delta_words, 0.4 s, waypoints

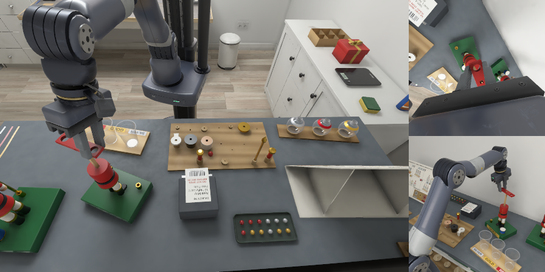R -229 363 239, -10 96 -26, -34 -28 -90, 28. Base. Camera 667, 3 79 61, 100 -3 0

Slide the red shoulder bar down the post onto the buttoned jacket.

R down 51 close 26
